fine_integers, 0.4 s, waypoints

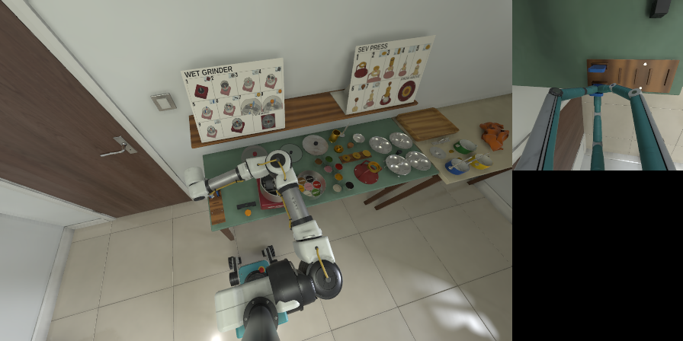R 558 153 69, 14 -1 -99, -85 50 -13, 2, tips 0 -6 198, 4 2 199, -10 5 199. Base. Camera 120 -19 1014, 48 -12 -87, -25 -97 0
55767,15284,6892,-15007,26179,-1212,152,0,-564,19807,421,178,19868,-987,541,19895,0,0,0

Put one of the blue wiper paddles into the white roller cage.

55719,14864,11066,-14885,26257,-1068,543,0,563,19400,-1116,-642,19173,782,-466,19159,0,-9,0
